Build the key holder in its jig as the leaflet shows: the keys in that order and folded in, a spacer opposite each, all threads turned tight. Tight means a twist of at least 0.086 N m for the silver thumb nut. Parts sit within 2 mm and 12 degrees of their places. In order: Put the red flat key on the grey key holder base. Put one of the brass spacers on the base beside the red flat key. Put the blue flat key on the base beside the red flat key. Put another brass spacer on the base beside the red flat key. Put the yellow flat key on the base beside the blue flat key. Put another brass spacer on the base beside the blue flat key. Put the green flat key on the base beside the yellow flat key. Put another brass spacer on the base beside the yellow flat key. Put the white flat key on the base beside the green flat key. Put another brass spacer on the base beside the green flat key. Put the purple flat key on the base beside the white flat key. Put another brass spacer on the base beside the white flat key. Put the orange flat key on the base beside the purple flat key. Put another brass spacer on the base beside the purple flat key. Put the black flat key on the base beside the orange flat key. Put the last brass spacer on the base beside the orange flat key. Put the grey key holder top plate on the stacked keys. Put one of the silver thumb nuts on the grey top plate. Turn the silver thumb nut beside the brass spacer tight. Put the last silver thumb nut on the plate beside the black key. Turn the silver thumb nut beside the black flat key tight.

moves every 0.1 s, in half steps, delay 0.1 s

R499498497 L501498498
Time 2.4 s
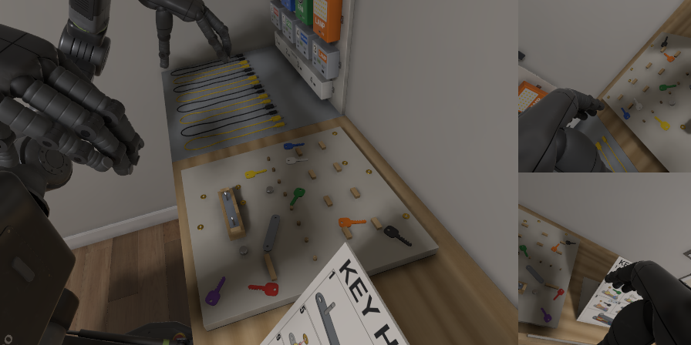C545 R453540303500600500600500500096t515488623i521606624m504606625r487607622l472604602e438513227 L464562392500600500400500501096t515512623i521394624m504394625r487393622l472396602e393564428

Lm500502500
Li498500500m500519499r500511501l500502501
L499498497i496500500m500544485r500542494l502524507
Li495500500m501555462r502563467l506554496
Lm502541456r503550448l507561468
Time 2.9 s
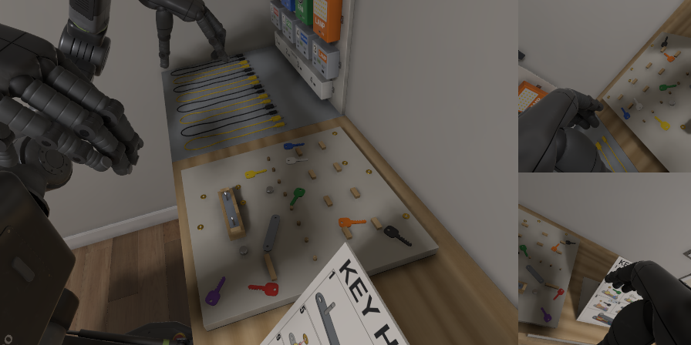C545 R453540303500600500600500500096t515488623i521606624m504606625r487607622l472604602e438513227 L464562392500600500400500501085t515512623i518395624m504428617r487423620l473411608e393564428

Li498500500m502517469r502523457l505538455
Lm501504488l501511465
Lm500501494l500500486
Lm500500496r500500498l501500497
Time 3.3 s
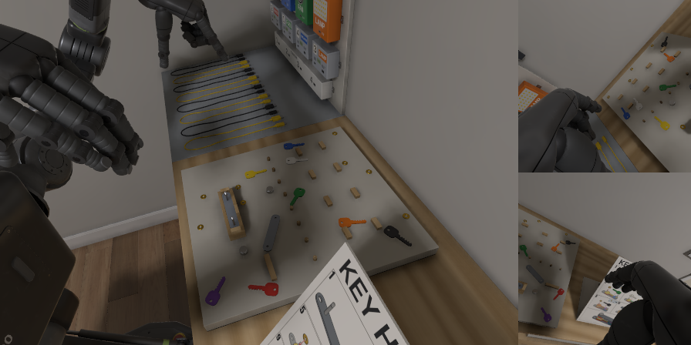C545 R453540303500600500600500500096t515488623i521606624m504606625r487607622l472604602e438513227 L464562392500600500400500501071t515512623i515395624m506457578r490461570l478462563e393564428

Lr500500498l501500498
L501500498r500500498
L501502498498500499500m500500499r500500498
L501504496l500500499
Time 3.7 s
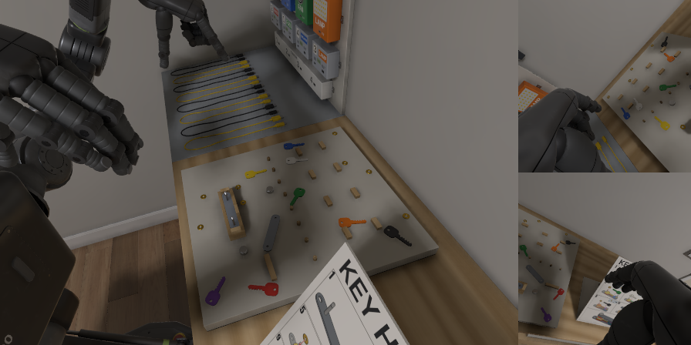C545 R453540303500600500600500500096t515488623i521606624m504606625r487607622l472604602e438513227 L464562392500600500400500501072t515512623i515394624m506456575r490461568l479462561e393565428

L501506496496500499500e497510501
L503510497496502499500r500499499l500499499e495514503
L504512495494502498500e497518503
L504514493492502499500r500499499e501524504
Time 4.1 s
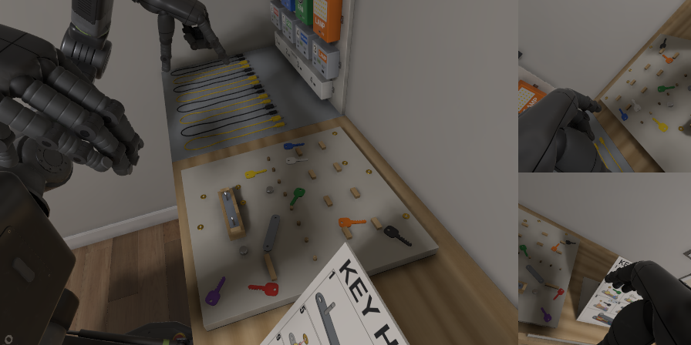C545 R453540303500600500600500500096t515488623i521606624m504606625r487607622l472604602e438514227 L464564392501600497400501501072t515512623i515394624m506456574r490460567l479461560e393566428

R501500498 L507516492492502499500e503522503
L508518488492504499500e501526504
L510520482491506497500e508528503
L511520479491506497500e511532504
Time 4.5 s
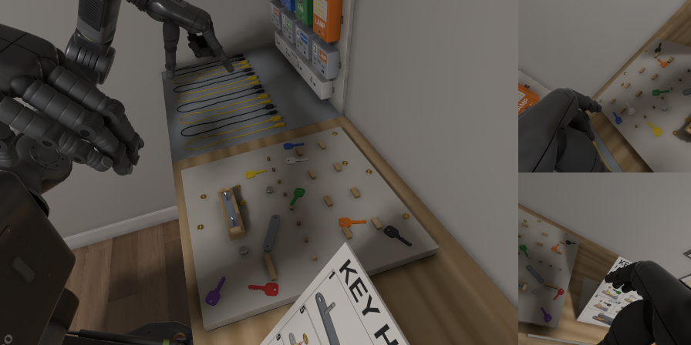C545 R453540303500600500600500500096t515488623i521606624m504606625r487607622l472604602e438513227 L466567390501600491400502503072t515512623i515394624m506456574r490460566l479461560e393570429

L513520473490508499500e516532501
L517520468488510498500e520530503
L517522461488512498500e519526500
L519518456491514497500e499502502
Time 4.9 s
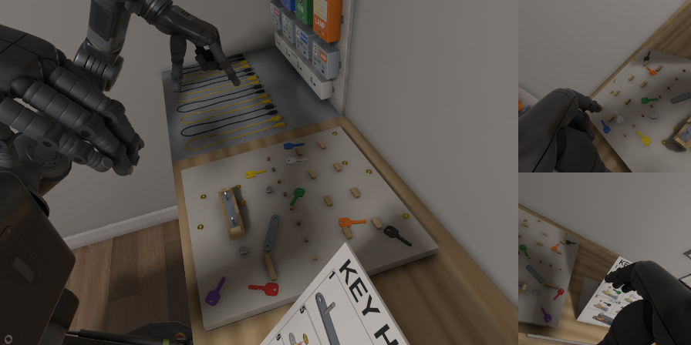C545 R453540303500600500600500500096t515488623i521606624m504606625r487607622l472604602e438514227 L468572385502599484400504509072t515512623i515394624m506456574r490460566l479461560e395575429

Re499498504 L517516449492516497500e534526499
L517514444492516497500e551534498
L519512431493520496500e571540496
L523512419495524496500e561514493
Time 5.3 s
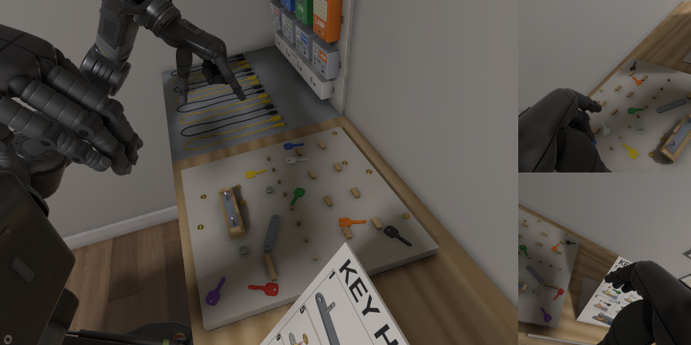C545 R453540303500600500600500500096t515488623i521606624m504606625r487607622l472604602e438513227 L472576374502597478402507520072t515512623i515394624m506456574r490460566l479461560e402581429

L517508424497522497500e544498494
L512504428499520497500e535490495
L505506430501520498500e536488493
L502504431503520497500e534482493
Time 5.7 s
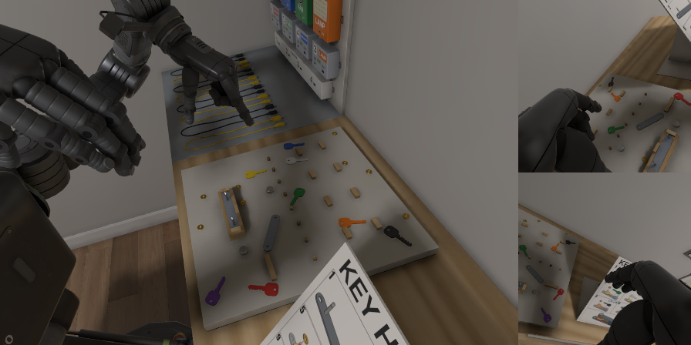C545 R453540303500600500600500500096t515488623i521606624m504606625r487607622l472604602e438513227 L475577360500597477406508534072t515512623i515394624m506456574r490460566l479461560e411580427

L500506432505518497500e532476492
L498504436507518498500e530470491
L495506439507516498500e527466490
L493506445509516497500e522464491
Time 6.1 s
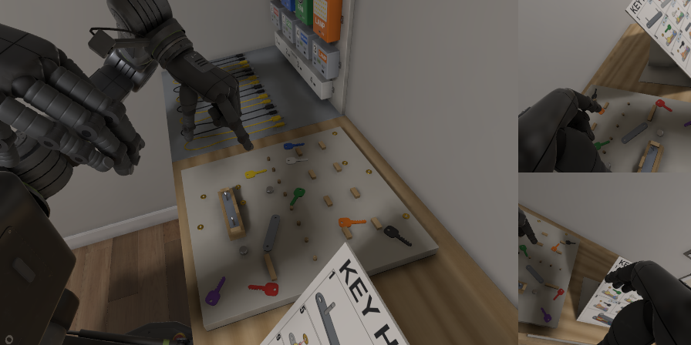C545 R453540303500600500600500500096t515488623i521606624m504606625r487607622l472604602e438514227 L475579350499598480411508544072t515512623i515394624m506456574r490460566l479461560e417576426

Re500498500 L491506451509514497500e518462489
L491506457511512498500e515462488
L491508463511508499500e512462489
L491508470511508499500e506460489
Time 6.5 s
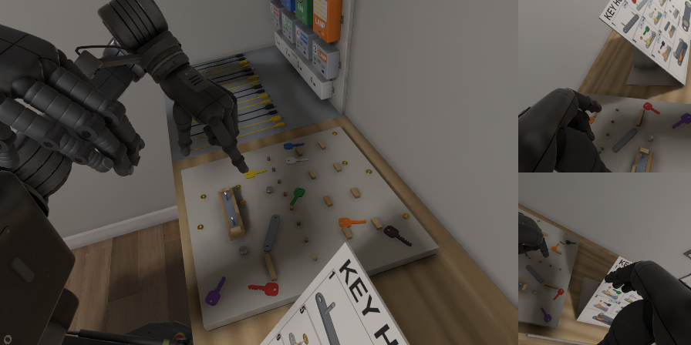C545 R453540303500600500600500500096t515488623i521606624m504606625r487607622l472604602e438513227 L473581341499599487415506552072t515512623i515394624m506456574r490460566l479461560e421568424

L490506473511506499500e505464491
L490508480511506498500e503470492
L492506485509504497500e496468492
L493506489507502498500e494472492
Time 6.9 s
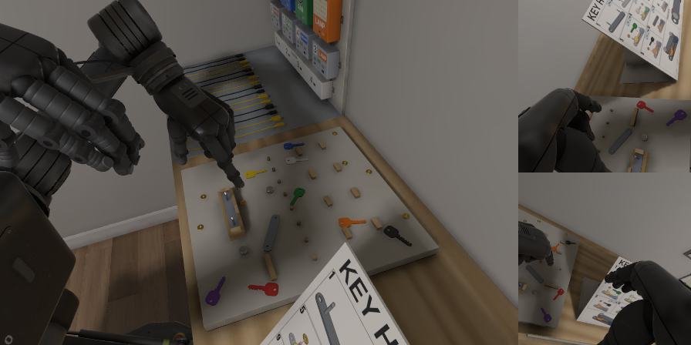C545 R453540303500600500600500500096t515488623i521606624m504606625r487607622l472604602e438513227 L472582337499600495417503556072t515512623i515394624m506456574r490460566l479461560e423561421

L494504492506502500500e497480495
L494502492506502500500e499482496
L496502492e499486496
L497502495503500499500e497490497
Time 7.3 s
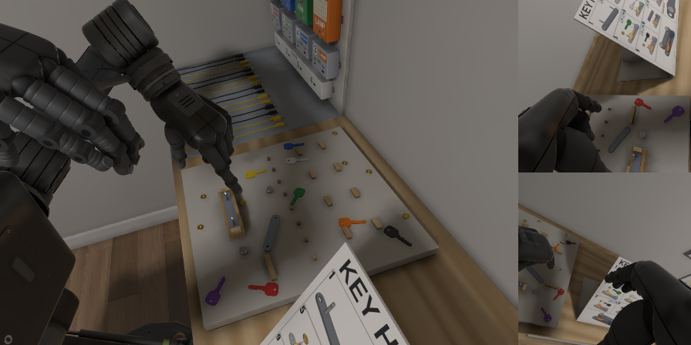C545 R453540303500600500600500500096t515488623i521606624m504606625r487607622l472604602e438513227 L471583336500600499418500557072t515512623i515394624m506456574r490460566l479461560e422556420

hold
hold
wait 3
L497496497
hold
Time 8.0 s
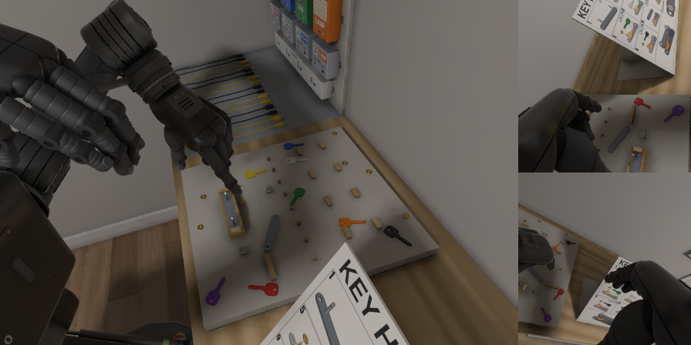C545 R453540303500600500600500500096t515488623i521606624m504606625r487607622l472604602e438513227 L471584335500600500418500557072t515512623i515394624m506456574r490460566l479461560e422555420

hold
hold
R499496497 L499496497
R497488497e507498504 L499486497e507500498
R495476496e508488507 L497474497e511498498
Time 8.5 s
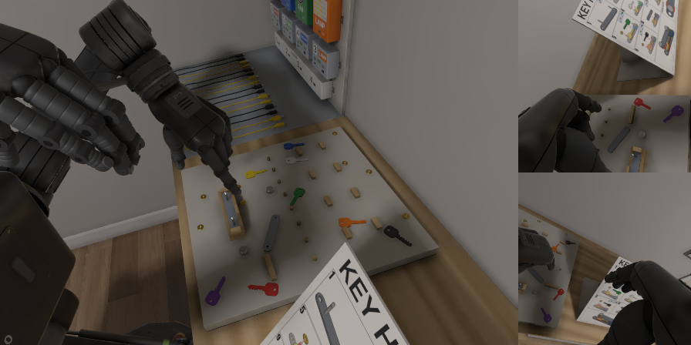C545 R453540303500600500600500500096t515488623i521606624m504606625r487607622l472604602e438513228 L471583335500600499418500557072t515512623i515394624m506456574r490460566l479461560e422555420

R494462498501500498500e506476506 L497462497501500498500e511488498
R494452498e502466507 L494452498e508478496
R494442498e499460508 L496442499e508470494
R497442497e497458508 L496440499e506466494
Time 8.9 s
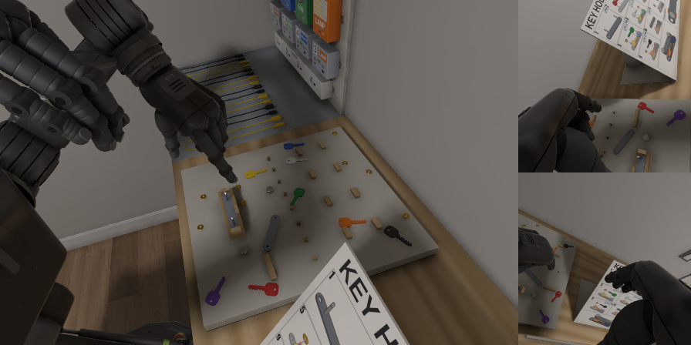C545 R452531303501600500600499500096t515488623i521606624m504606625r487607622l472604602e439507229 L470574335501600500418501557072t515512623i515394624m506456574r490460566l479461560e424551419

R499446497e496458505 L501446498e504464495
R501452496e497460503 L501452498e501464496
R501454498e497460503 L501454496e501466496
R501456498e496460501 L499456497e501466496
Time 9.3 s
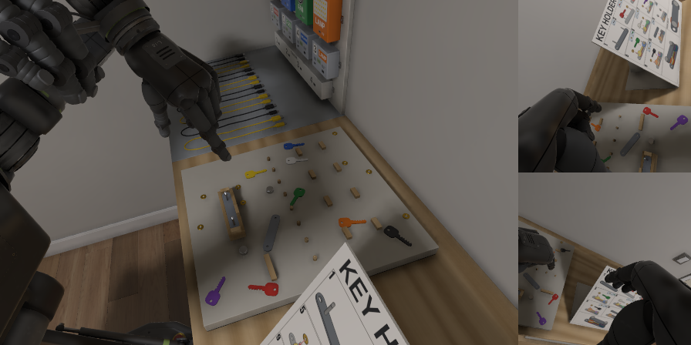C545 R452522303501600500600499500096t515488623i521606624m504606625r487607622l472604602e438501229 L470565335501600500418501557072t515512623i515394624m506456574r490460566l479461560e424546418

R501456498e496460501 L499456497e501466496
R501456496e497460501 L501456498e499466497
R501454496e497458501 L501454498e501464496
R501454498e497458501 L501454498e501464496
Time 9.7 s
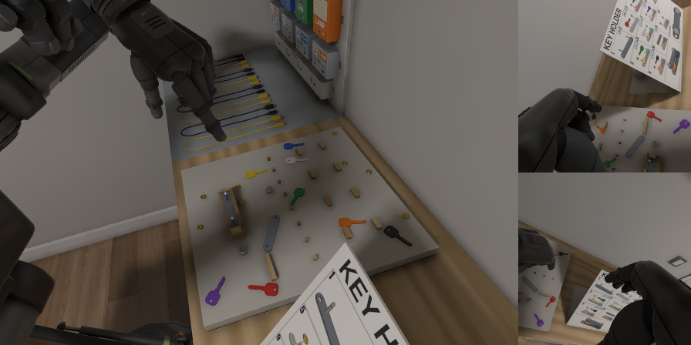C545 R452513303501600500600499500096t515488623i521606624m504606625r487607622l472604602e437493229 L470556335501600500418501557072t515512623i515394624m506456574r490460566l479461560e425539417

R501454498e499458502 L501454498e503464497
R501452498e499456502 L501452498e504464495
R501452496e499456502 L501452498e504464495
R501454496e499458502 L501454496e504466495
